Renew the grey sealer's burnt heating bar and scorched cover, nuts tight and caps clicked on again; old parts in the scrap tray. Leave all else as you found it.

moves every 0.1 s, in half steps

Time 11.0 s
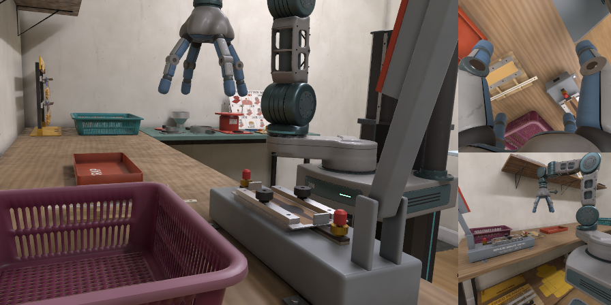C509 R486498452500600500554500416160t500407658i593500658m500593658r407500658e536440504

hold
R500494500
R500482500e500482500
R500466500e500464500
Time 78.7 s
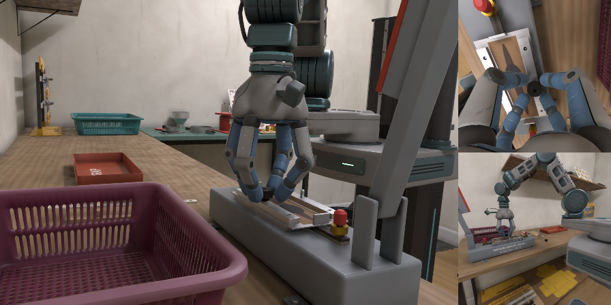C509 R512534384500600500424500564032t500474657i525500657m500525657r475500657e533432443

R500500500500610500500
R500500500500602500500
R500498500500564500500
hold
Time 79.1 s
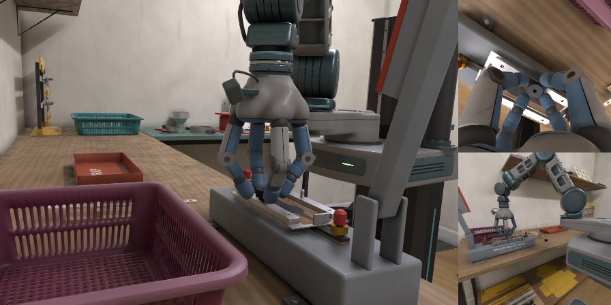C509 R512534384500600500482500598032t500474657i525500657m500525657r475500657e534431442

hold
R500500500500500500500
hold
hold
R500500502500496500500t500505500i496500500m500495500r505500500
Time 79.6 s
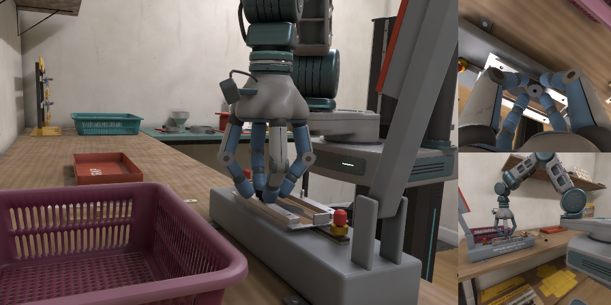C509 R512534384500600500483500599032t500474657i525500657m500525657r475500657e534431442

R500500502500490500500
R500500500500484500500t500505500i496500500m500495500r505500500
R500500500500474500500t500505500i496500500m500495500r505500500
R500500500500442500500t500505500i496500500m500495500r505500500
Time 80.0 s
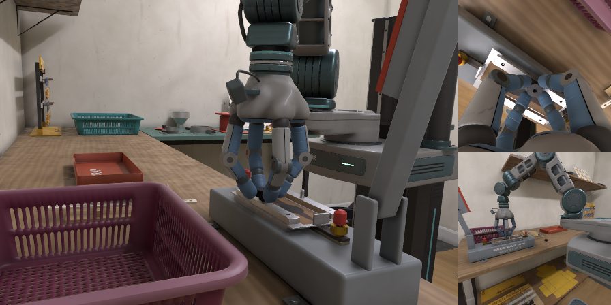C509 R512534384500600500471500596021t500480658i521500657m500521658r480500658e534431442

R500500500500408500500t500501500i499500500m500499500r501500500
R500500500500392500500t500504497i493500497m500492496r507500496e488508510
R500500500500388500500t500509495i487500493m500485492r514500492
R500500500500388500500t500512494i482500491m500481490r518500490
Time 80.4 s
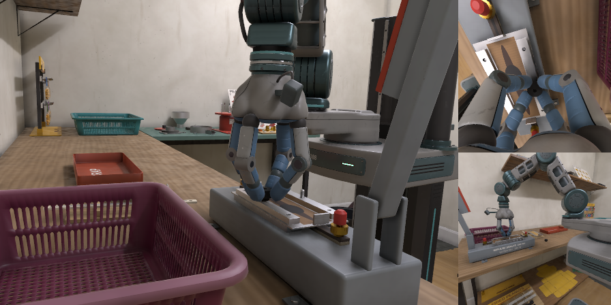C509 R512534384500600500414500550019t500481657i520500657m500519657r481500657e532433443

R500500500500388500500i483500491
R500498500500388500500
R500498500500388500500
R500498500500390500500
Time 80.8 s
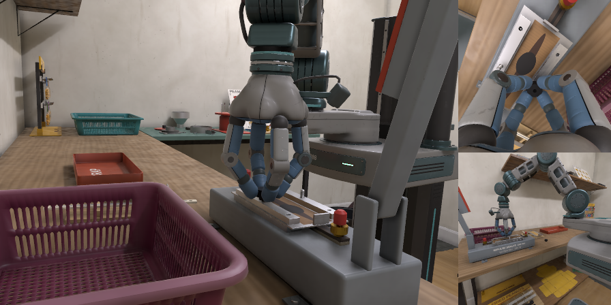C509 R512534384499600500405500470018t500482657i519500657m500519657r482500657e531433444

R500498500500390498500
R500498500500388498500
R500498500500388500500
R500498500500388500500
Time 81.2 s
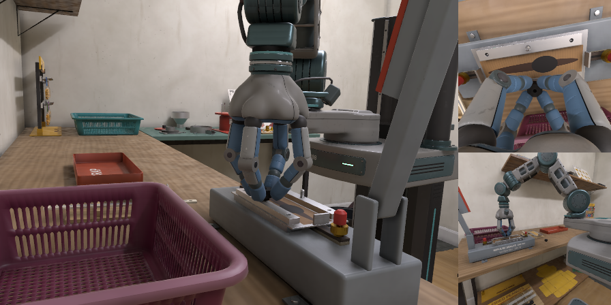C509 R512534384500600500458500409018t500482657i519500657m500519657r482500657e530434445

R500498500500388500500
R500498500500390500500
R500498500500390500500
R500498500500388500500
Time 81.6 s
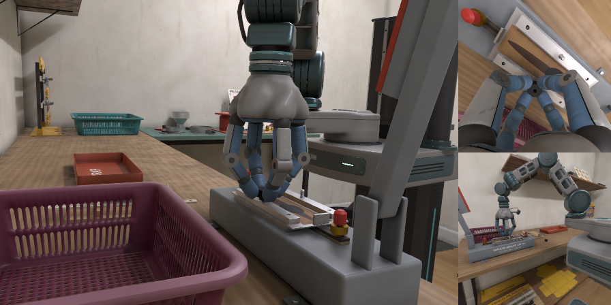C509 R512534384500600500539500408018t500482657i519500657m500519657r482500657e530435446

R500498500500388500500
R500498500500388500500e495510507
R500498500500388500500
R500498500500390500500
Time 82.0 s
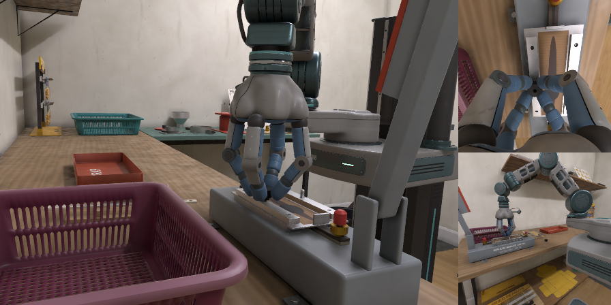C509 R512534384500600500595500467018t500482657i519500657m500519657r482500657e529437447

R502498500500390500500
R502498500500388500500
R500498500500388500500
R500498500500388500500
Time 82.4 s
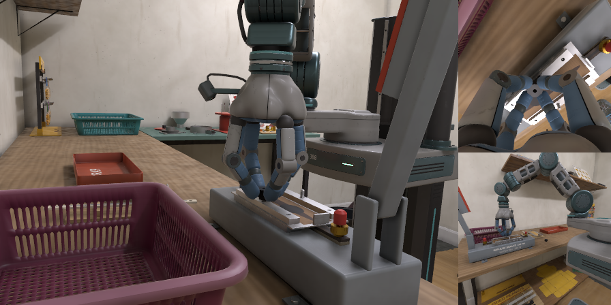C509 R512534384500600501592500538018t500482657i519500657m500519657r482500657e528438447

R500498500498396500500
R500498500498436500500
R500498500500476500500
R500498500500496500500
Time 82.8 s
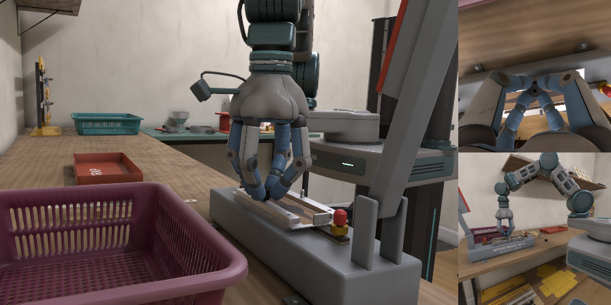C509 R512533384500600500554500584018t500482657i519500657m500519657r482500657e528438447

hold
Rt500508496i488500494m500486493r512500494
R500498500500504500500t500503499i496500498m500495498r504500498
R500498500500510500500t500499500i501500500m500501500r499500500
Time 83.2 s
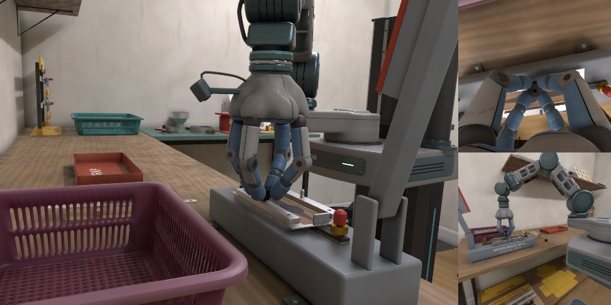C509 R512533384500600500555500584018t500481657i519500657m500519657r481500657e528438447

R500498500500522500500t500497500i503500500m500503500r497500500
R500500502500536500500t500495500i505500500m500505500r495500500
R500500502500566500500
R500500500500592500500t500497500i502500500
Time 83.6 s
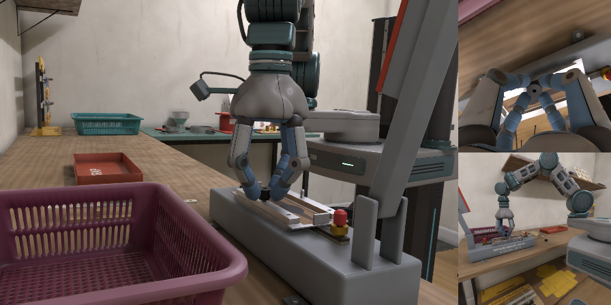C509 R512533384500600500577500563028t500477657i524500657m500524658r477500657e528437447

R502500500500604500500i501500500m500502500r498500500
R500500500500606500500t500499500e500500500
R500500500500606500500i501500500
R500500500500608500500
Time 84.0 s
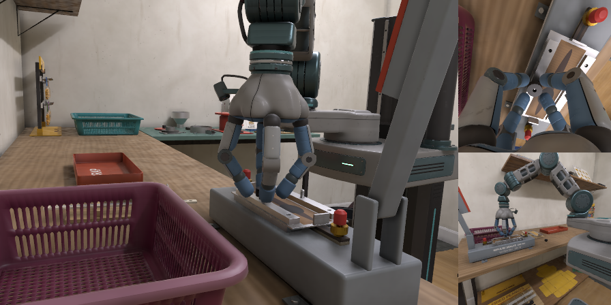C509 R512533384500600500600500500031t500475657i525500657m500525658r475500657e529437447

R500500500500608500500
R500500500500606500500
R500500500500606500500
R500500500500606498500
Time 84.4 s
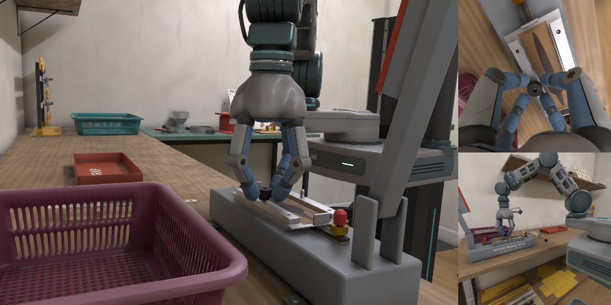C509 R512533384500600500562500422031t500475657i525500657m500525658r475500657e530435446

R500500500500608498500
R500500500500608500500
R500500500500606500500
R500500500500606500500e500500500
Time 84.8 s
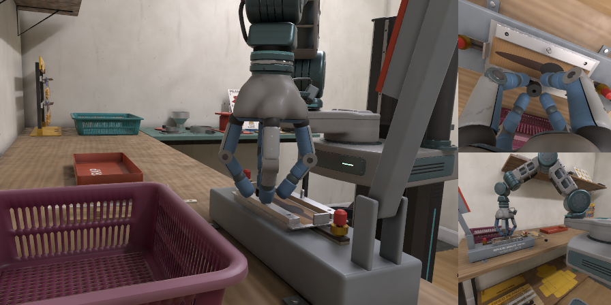C509 R512534384500600500497500400031t500475657i525500657m500525658r475500657e530434445

R498500502500606500500
R500500502500606500500
R500500500500608500500
R500500498500608500500
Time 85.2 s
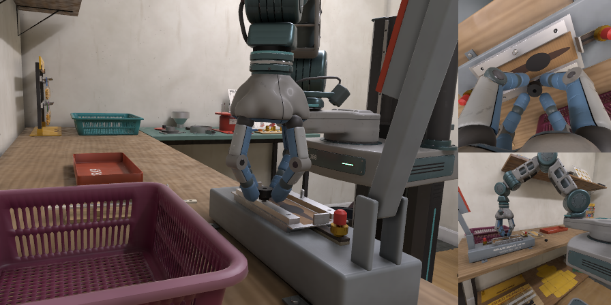C509 R512534384500600500420500440031t500475657i525500657m500525658r475500657e531434445

R500500500500606500500
R502500500500606500500
R500500500500606500500
R500500500500606500500
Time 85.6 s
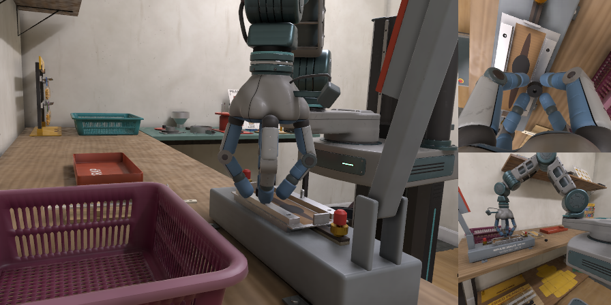C509 R512534384500600500401500516031t500475657i525500657m500525658r475500657e532433443

R500500500500606500500
R500500502500608500500
R500500500500608500500e502498500
R500500500500600502500
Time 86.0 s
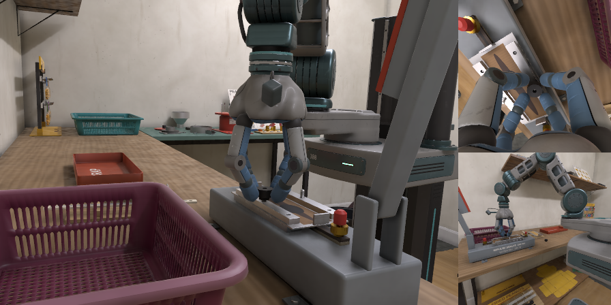C509 R512534384500600500443500582031t500475657i525500657m500525658r475500657e533432443

R500498500500562502500
R500498500500522500500
hold
hold
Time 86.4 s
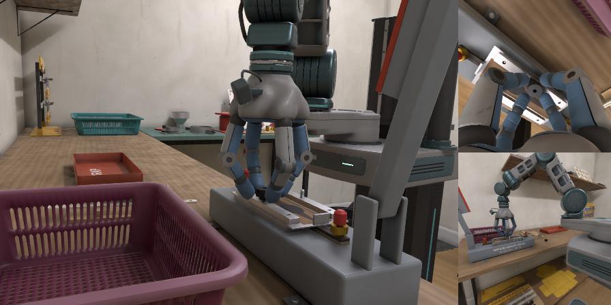C509 R512534384500600500468500595031t500475657i525500657m500525658r475500657e533432442

R500500500500496500500t500505500i496500500m500495500r504500500
R500500500500490500500
R500500500500484500500i496500500m500495500r504500500
R500500500500474500500t500505500i496500500m500494500r504500500
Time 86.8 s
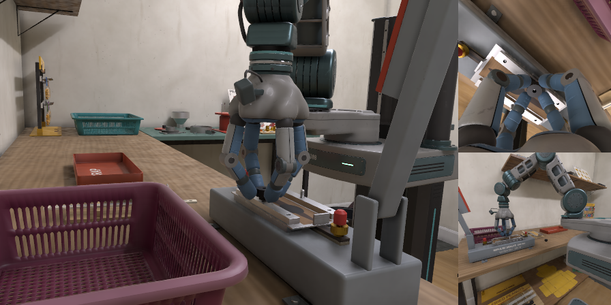C509 R512534384500600500463500593023t500479657i522500657m500522658r478500657e533432442

R500500500500444500500t500499500i496500500m500499500r504500500
R500500500500412500500t500499500i496500500r499500500
R500500502500398500500t500505497i495500497m500491496r506500497
R500500500500396500500t500511496i488500494m500485493r513500494
